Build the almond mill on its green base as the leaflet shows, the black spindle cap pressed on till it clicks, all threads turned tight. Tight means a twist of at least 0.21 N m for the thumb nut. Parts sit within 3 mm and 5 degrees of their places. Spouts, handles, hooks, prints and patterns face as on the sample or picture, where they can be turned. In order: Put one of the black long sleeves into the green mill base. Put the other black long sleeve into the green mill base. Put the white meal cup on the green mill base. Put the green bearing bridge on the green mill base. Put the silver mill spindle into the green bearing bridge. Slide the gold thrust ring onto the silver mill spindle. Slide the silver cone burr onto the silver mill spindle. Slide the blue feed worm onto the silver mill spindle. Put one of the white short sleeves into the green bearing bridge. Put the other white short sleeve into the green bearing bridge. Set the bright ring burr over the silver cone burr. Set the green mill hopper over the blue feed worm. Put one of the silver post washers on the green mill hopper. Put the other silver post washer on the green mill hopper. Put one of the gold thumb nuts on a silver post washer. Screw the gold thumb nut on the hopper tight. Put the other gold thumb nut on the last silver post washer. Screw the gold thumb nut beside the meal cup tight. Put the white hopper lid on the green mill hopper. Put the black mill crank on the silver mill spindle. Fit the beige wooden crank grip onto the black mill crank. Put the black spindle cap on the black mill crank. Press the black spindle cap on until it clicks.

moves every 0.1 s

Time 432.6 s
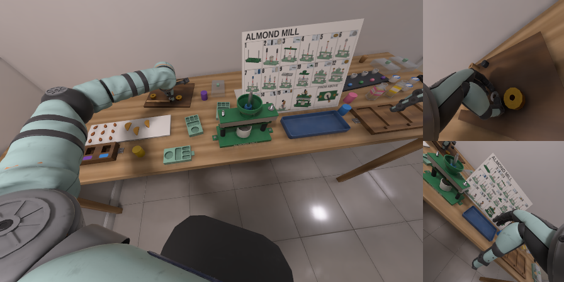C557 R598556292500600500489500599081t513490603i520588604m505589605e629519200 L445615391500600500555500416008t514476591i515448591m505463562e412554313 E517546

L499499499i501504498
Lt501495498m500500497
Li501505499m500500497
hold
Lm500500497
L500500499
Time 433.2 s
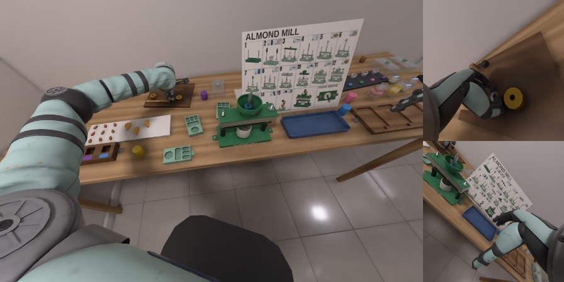C557 R598556292500600500489500599081t513490603i520588604m505589605e629519200 L445615391500600500555500416007t515476590i515448592m506463556e412554313 E517546

hold
Lm500500498
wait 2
L499496499m500499498
L499493499
L500490499
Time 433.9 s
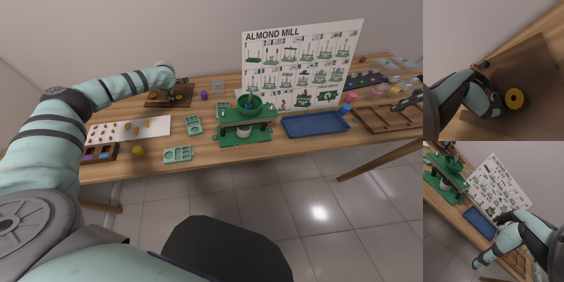C557 R598556292500600500489500599081t513490603i520588604m505589605e629519200 L445614390500600500555500416007t515475590i515448592m506462553e412553313 E517546

L500487499
L500479499
L501470498
L502461497
L505455494499502500500i501506497
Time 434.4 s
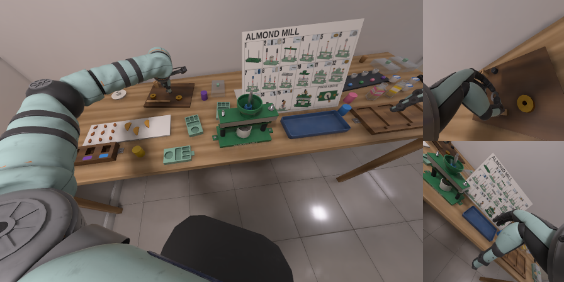C557 R598556291500600500489500599081t513490603i520588604m505589605e629519200 L446601390500600500555500416007t515475590i515448592m506462553e410548312 E517546

L514459485499508500500
L524468476500512500500
L530477470500515500500
L534484467500517500500
L535487467499517499500
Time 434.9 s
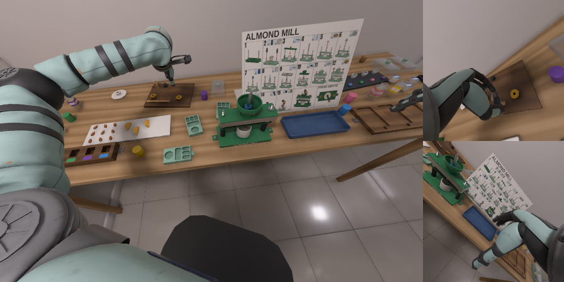C557 R598556292500600500489500599081t513490603i520588604m505589605e629519200 L459585377500600501534501406007t515475590i515448592m506462553e406540310 E517546

L534488467499517499500
L534488466499517500500
L535488466499517500500e506492503
L535487466499517499500
L535487466499517499500
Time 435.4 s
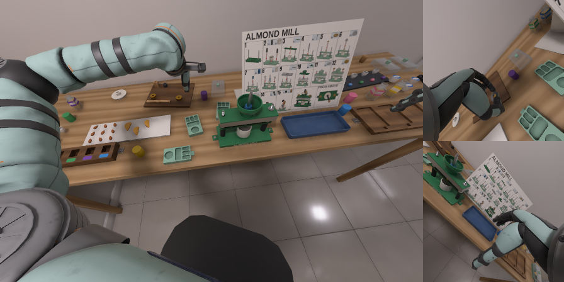C557 R598556292500600500489500599081t513490603i520588604m505589605e629519200 L478579359500600500502500400007t515475590i515448592m506462553e408536310 E517546

L535488466500517500500
L535488466500518500500
L534487467499517499500
L534487467499517499500
L532488469500516500500
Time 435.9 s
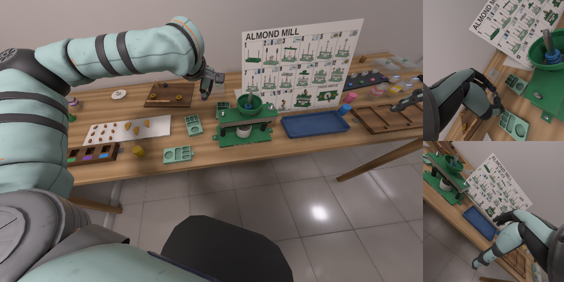C557 R598556292500600500489500599081t513490603i520588604m505589605e629519200 L498572341500600500469500405007t515475590i515448592m506462553e415534314 E517546

L528490472499514500500
L520495479499511499500
L512501487500506499500
L505502494500503499500
hold
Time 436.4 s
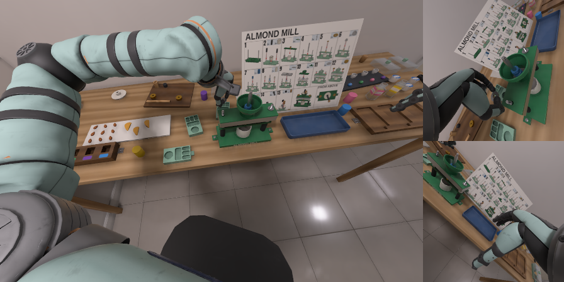C557 R598556292500600500489500599081t513490603i520588604m505589605e629519200 L508571331500600500454500411007t515475590i515448592m506462553e422534317 E517546

hold
hold
hold
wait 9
L498500499
L498508498
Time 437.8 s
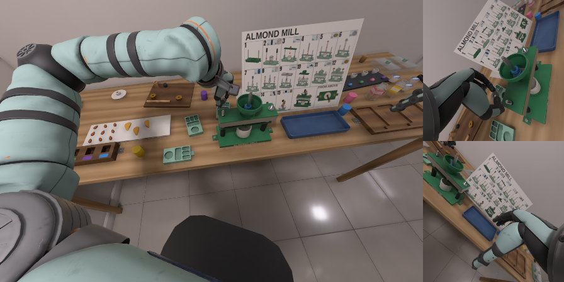C557 R598556292500600500489500599081t513490603i520588604m505589605e629519200 L508571331501600500454500411007t515475590i515448592m506462553e422534317 E517546

L499516498t500496499i501506496
L499517498
L499515498
L499508499
hold
